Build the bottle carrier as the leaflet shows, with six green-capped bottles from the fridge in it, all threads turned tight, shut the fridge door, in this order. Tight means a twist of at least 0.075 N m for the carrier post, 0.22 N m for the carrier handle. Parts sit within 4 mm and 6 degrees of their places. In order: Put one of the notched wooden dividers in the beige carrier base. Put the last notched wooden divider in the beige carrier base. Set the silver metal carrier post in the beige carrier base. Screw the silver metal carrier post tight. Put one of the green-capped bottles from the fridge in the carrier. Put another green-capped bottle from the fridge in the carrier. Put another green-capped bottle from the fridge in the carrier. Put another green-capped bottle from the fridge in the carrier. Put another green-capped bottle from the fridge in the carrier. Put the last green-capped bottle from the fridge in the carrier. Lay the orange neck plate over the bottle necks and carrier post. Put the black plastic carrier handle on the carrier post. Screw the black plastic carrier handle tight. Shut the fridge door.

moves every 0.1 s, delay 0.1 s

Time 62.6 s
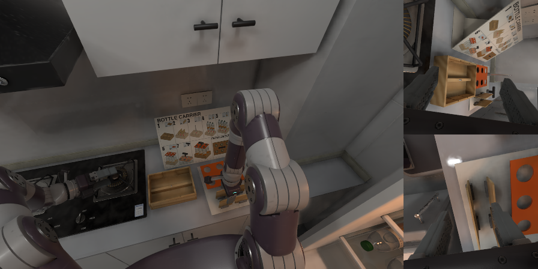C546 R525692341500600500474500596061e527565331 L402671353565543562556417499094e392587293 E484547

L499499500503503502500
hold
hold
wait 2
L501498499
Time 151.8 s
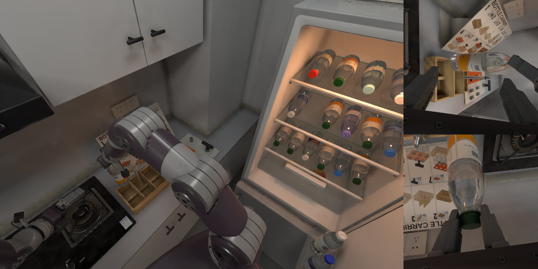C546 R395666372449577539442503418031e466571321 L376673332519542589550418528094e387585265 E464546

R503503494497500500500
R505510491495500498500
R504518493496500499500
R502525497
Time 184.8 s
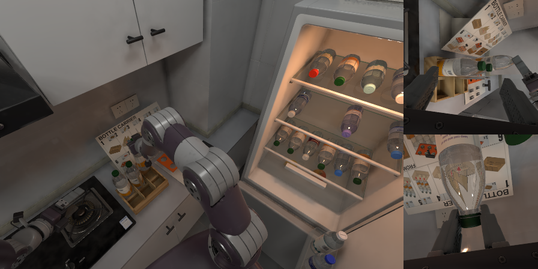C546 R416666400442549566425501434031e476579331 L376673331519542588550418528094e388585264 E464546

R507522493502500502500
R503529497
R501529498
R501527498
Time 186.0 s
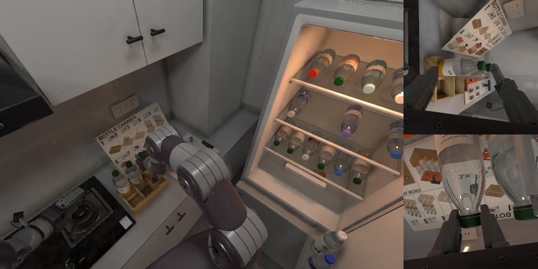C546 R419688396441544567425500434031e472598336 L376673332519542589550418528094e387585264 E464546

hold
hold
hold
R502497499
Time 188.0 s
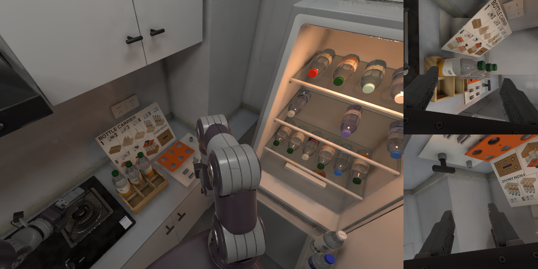C546 R501686388486542590401499485052e508593343 L376673332519542589550418528094e387585264 E464546

R572507495504517499500
R572506495504517499500
R572506495505518499500
R572506497506518499500
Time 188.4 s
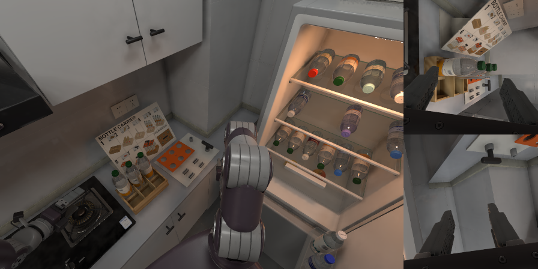C546 R531689386508537593400500509052e528600343 L376673332519542588550418528094e387585264 E464546

R572505499506517498500
R572504502506517497500
R572504506507516497500
R571504510507516497500
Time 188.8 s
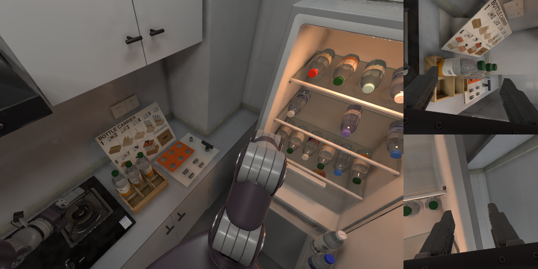C546 R561691386532528591406500533052e546607339 L376673332519543588550418528094e387585265 E464546

R569503514506515497500
R565502517506514496500
R558501517506513496500
R549500515505511497500
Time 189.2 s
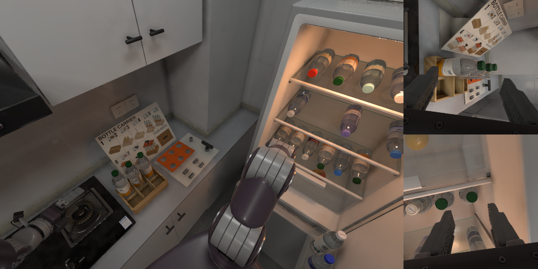C546 R590693392551517584414500552052e556615337 L375673332519543588550418528094e386585265 E464546

R537499512503508498500
R526499508502506498500
R514499503
hold
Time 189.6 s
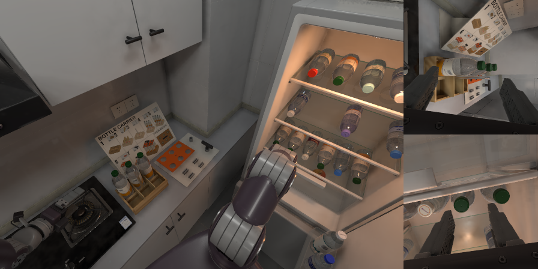C546 R607694398561510578421500562052e560621338 L375673332519543588550418529094e386585264 E464546

hold
hold
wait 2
R499500498
hold
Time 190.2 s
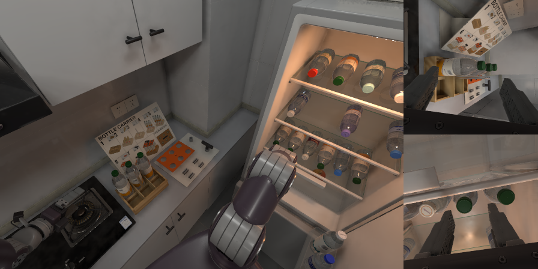C546 R608694398562509578422500562052e560622338 L375673332519543588550418529094e387585264 E464546

R499499498
hold
hold
R509498503501501500500
R519498508
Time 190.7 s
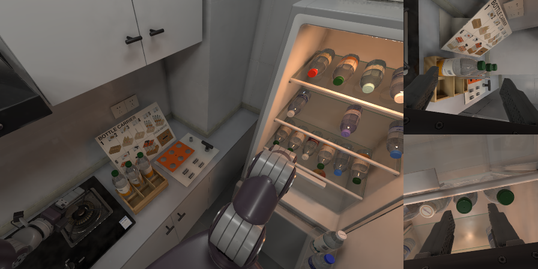C546 R608694398562509578422500563052e560622338 L376673332519543588550418528094e387585265 E464546

R522499513
R520500516
R516501516
R512501513
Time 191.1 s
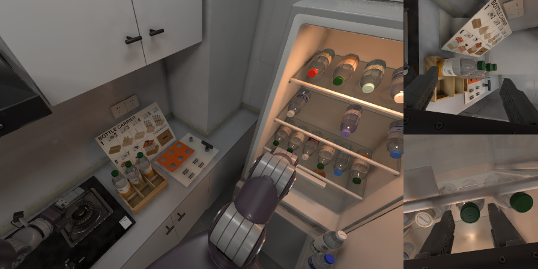C546 R617694405563509577422500563052e562625338 L375673332519543588550418528094e386585264 E464546

R507499507
hold
R500498499
R499499498500500500460
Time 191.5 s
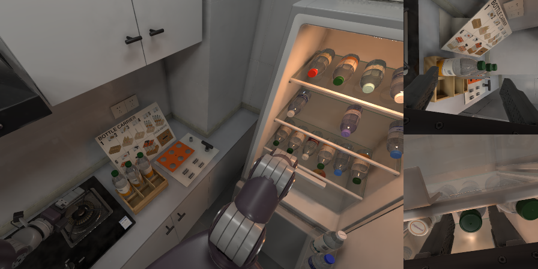C546 R620695408563509577422500563052e563628339 L375673332519543588550418528094e386585264 E464546

R500499499500500500460
R500499499500500500466
hold
hold
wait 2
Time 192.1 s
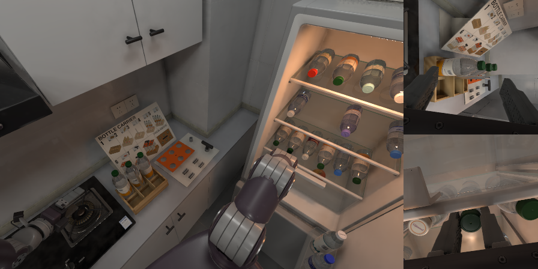C546 R620695408563509577423500563031e563628339 L375673332519543588550418528094e386585265 E464546

hold
R496489495
R492478490
R490466486500500500500
R489460484
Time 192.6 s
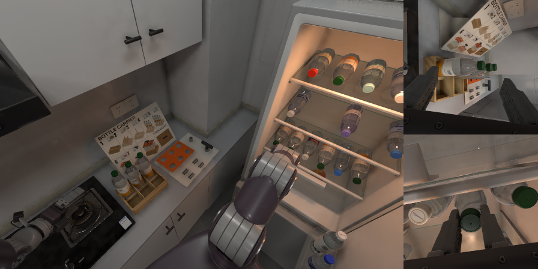C546 R617690405563511577423500563031e562622338 L375673332519543588550418529094e386585264 E464546

R488458484501500500500
R488459484501500500500
R489458485
R489458485501500499500
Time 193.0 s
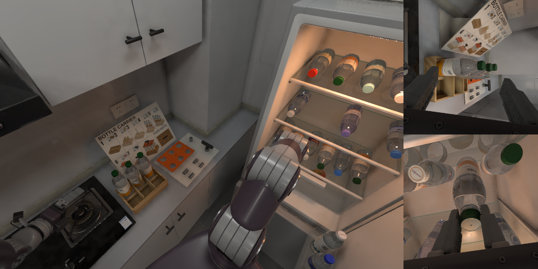C546 R612674398563513577423500563031e560603336 L375673332519543588550418528094e386585264 E464546

R489458484500500500500
R488459484
R487460482501500499500
R486462481501500500500
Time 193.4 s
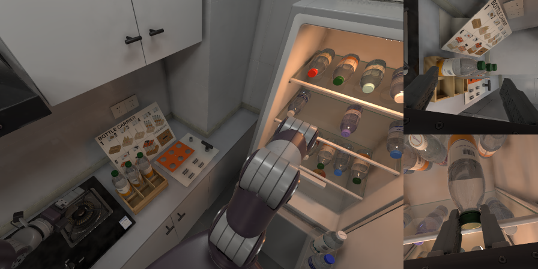C546 R607658392563515577423500563031e556586330 L375673332519543588550418528094e386585264 E464546

R483467477500500500500
R481472475499500500500
R484479478499501501500
R489484484e493484492 Le501500500
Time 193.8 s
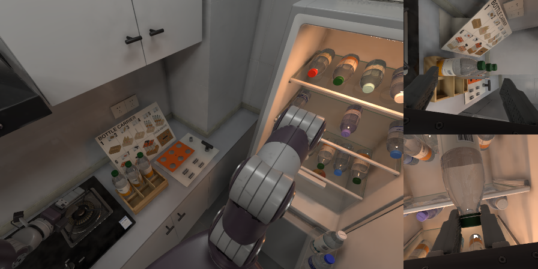C546 R599646382562519576423500563031e549571322 L375673332519543588550418528094e386585264 E464546

R494490491
R499494497
hold
hold
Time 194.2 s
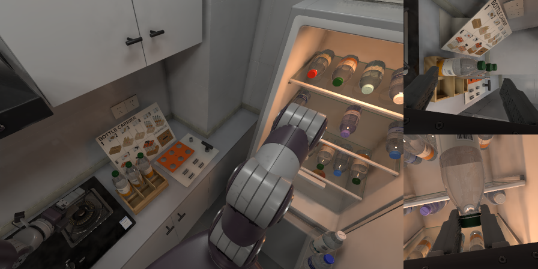C546 R597645380563519575423500564031e547567320 L375674332519543588550418528094e387586264 E464546

hold
hold
R500496498
R500495497
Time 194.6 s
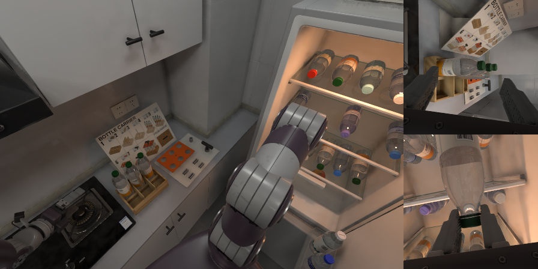C546 R597645380563519576423500564031e547567320 L375673332519543588550418529094e387586264 E464546

hold
hold
hold
R485500497499497500500e491499494
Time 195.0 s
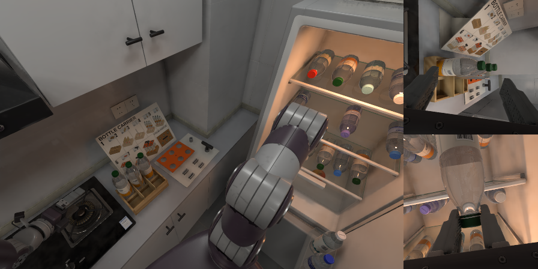C546 R597644379563519576423500564031e547567319 L375673332519543588550418529094e387586264 E464546

R470503494497493502500e486494492 Le503501499
R456505491494490504500
R447505491493489504500
R442508491492487504500
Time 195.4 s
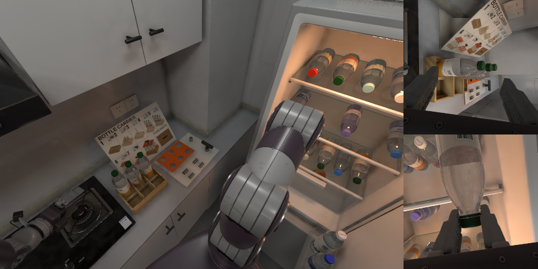C546 R583645378553528580417500555031e542563316 L375672332519543588550418528094e387585264 E464546

R440508491492486504500
R440508491491485503500
R440507491492485502500
R440507491493484502500
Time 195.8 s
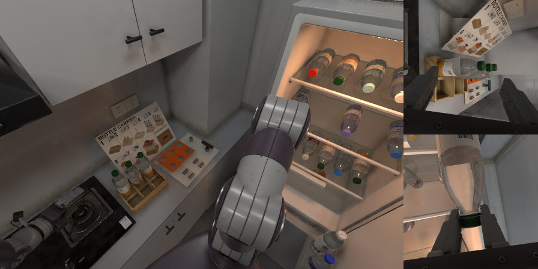C546 R557649375534542584407501537031e533558314 L376672332519543588550418529094e387585264 E464546

R439507491493483502500
R439506491493482501500
R439506491493482500500
R439506491494482500500
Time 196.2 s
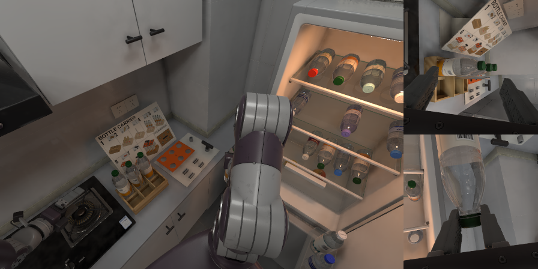C546 R531653372512552585401501513031e523555312 L376672332519543588550418529094e388585264 E464546

R439505490495481500500
R440505489496481499500
R440505488497481499500
R440505487497481499500
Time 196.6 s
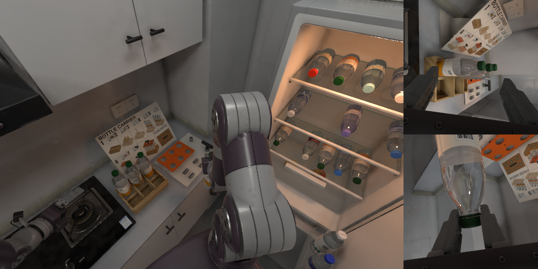C546 R505656369490558581401502487031e514553311 L376672332519543588550418529094e388585264 E464546

R440505486498480499500
R441505485498480499500
R441505485499481500500
R441505485500482500500
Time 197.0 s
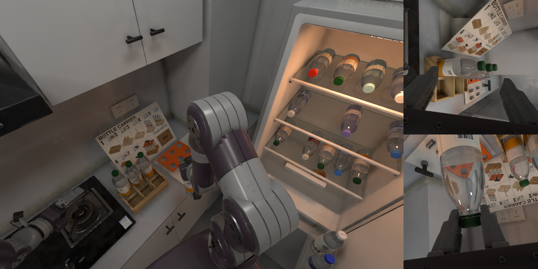C546 R479659364469561573408502460031e504555311 L376672332519543588550418529094e388585264 E464546

R442505484500482500500
R442504483501482500500
R443503482501482501500
R443504482501483501500
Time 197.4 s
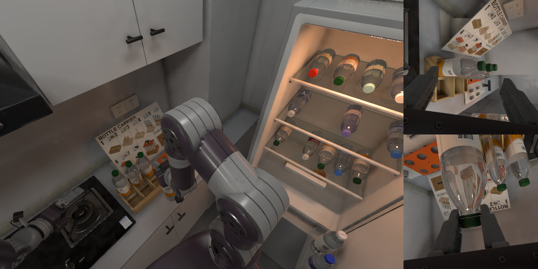C546 R453661358451560563422502438031e493558311 L376672332519543588550418529094e388585264 E464546

R444504482502483501500
R446503483503484502500
R451503484502486502500
R462502487501489502500
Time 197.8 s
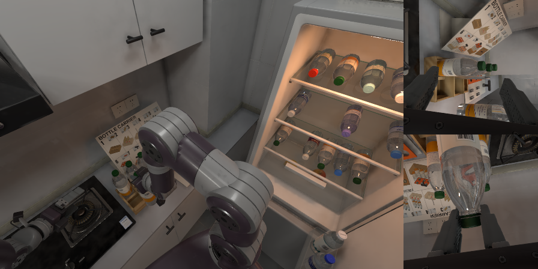C546 R429664351437558552438502422031e482563310 L376672332519543588550418529094e388585264 E464546

R474501491501492501500
R488499495501496501500
hold
hold
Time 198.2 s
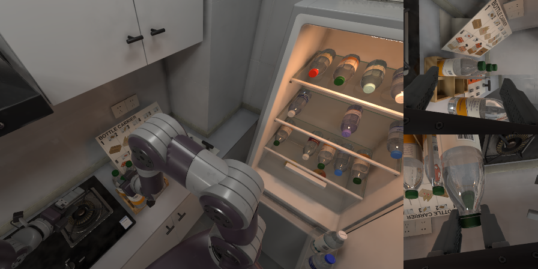C546 R419665348431556546445502416031e477566310 L376673332519542589550418528094e388585264 E464546

hold
R501498499
Re496498505
hold
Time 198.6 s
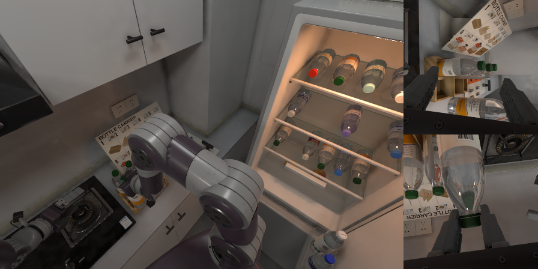C546 R419665348431556546445502416031e477566310 L376672332519542589550418528094e388585264 E464546

R502498499500500501500
R497498503500500502500
R490498510501500503500
R484499515502500504500
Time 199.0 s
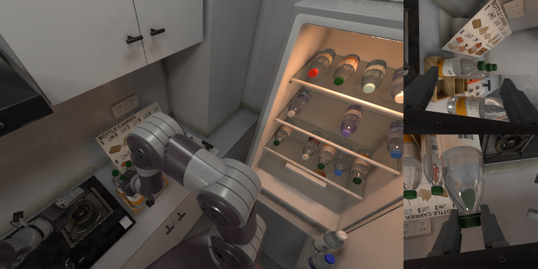C546 R417665350430555546445501416031e476567311 L376672332519542589550418528094e388585264 E464546

R482502516502500505500
R486508512502500504500
R494517506501500503500
R499525501
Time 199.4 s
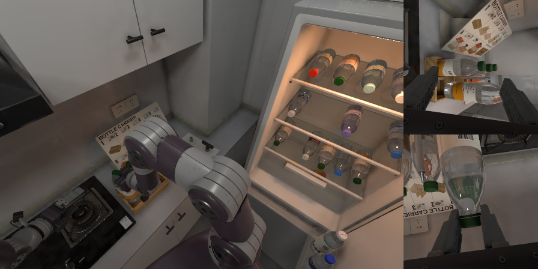C546 R410669356427549547446500416031e472573315 L376673332519543588550418529094e388585264 E464546

R501528499
R502527498
R503526498
R502521499
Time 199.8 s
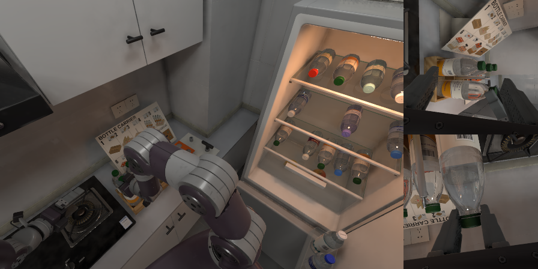C546 R410681356427549548445500416031e467584318 L376672332519543589550418528094e388585264 E464546

R502516499e492516506 Le501501501
R501509499
R502503498
hold
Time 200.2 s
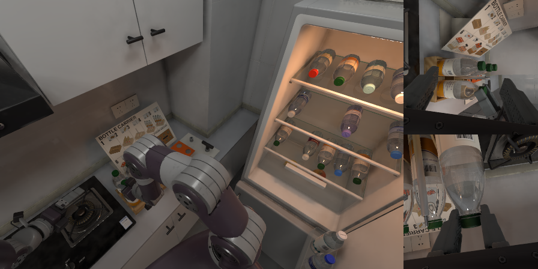C546 R410688356427549547445500416031e464591320 L376673332519543588550418528094e389585264 E464546

hold
hold
hold
hold
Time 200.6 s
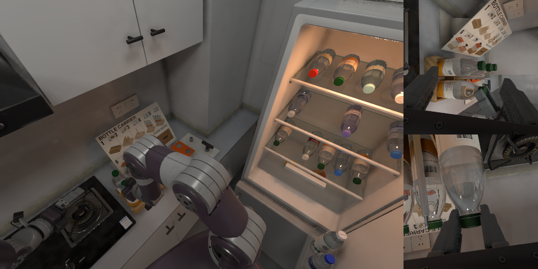C546 R410688356427549547445500416031e464592320 L376673332519542589550418528094e388585264 E464546

R502499501
hold
hold
hold
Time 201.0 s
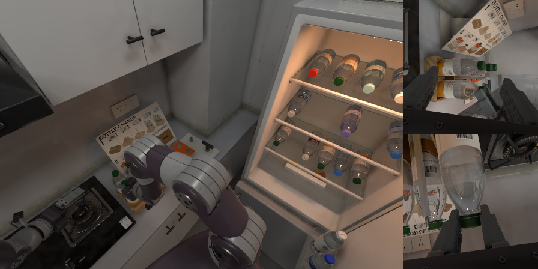C546 R410688356427549547446499416031e464592321 L376673332519542589550418528094e388585264 E464546

R501500500500500500521
hold
hold
R502499499
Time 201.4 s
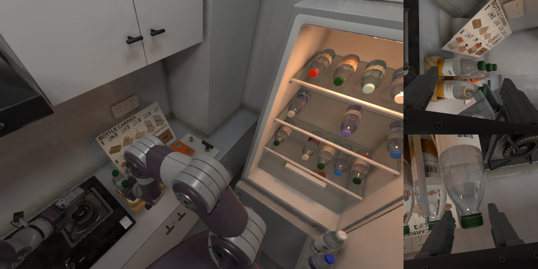C546 R410688357427549547446499416052e464592321 L376673332519542589550418528094e388585264 E464546

R502498499
R505489497
R511479495
R523476497500502500500
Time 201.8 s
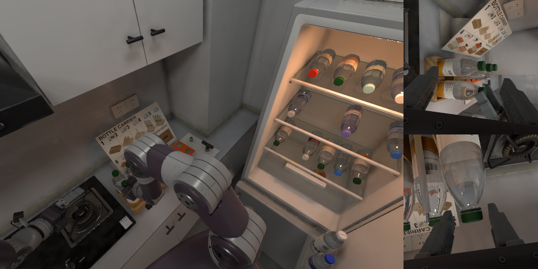C546 R411685356427549547446499416052e465590320 L376673332519542589550418528094e389585264 E464546

R536479501499505499500
R550489509499509498500
R562500517498513497500
R569507520498515497500
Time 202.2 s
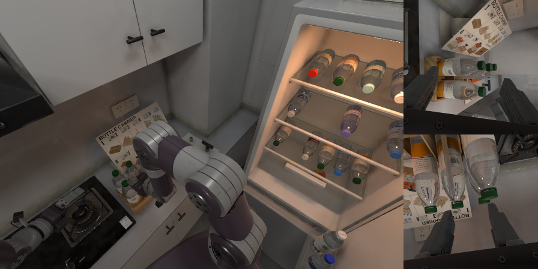C546 R428679358433551553438499422052e472580321 L376673332519542589550418528094e388585264 E464546

R571508520498516497500
R571508519498517497500
R571508518499518498500
R571508516499518499500
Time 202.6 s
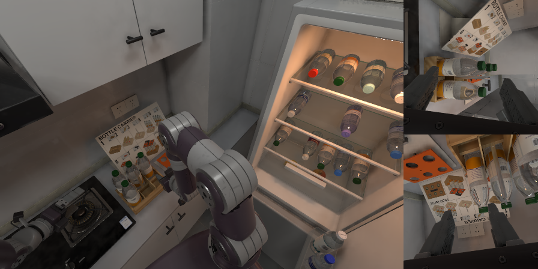C546 R458682366448556565421500438052e484580329 L376673332519542589550418528094e388585264 E464546

R572508515499518499500
R573507515500519499500
R573507514501520499500
R573507512501520500500
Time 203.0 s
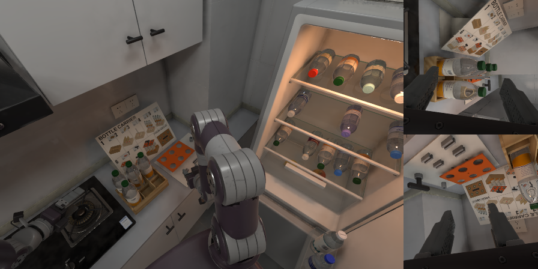C546 R488685372467556576408500461052e502583337 L376673332519542589550418528094e388585264 E464546

R573506510502520500500
R574506508503520500500
R574506506504519500500
R575505505505519500500
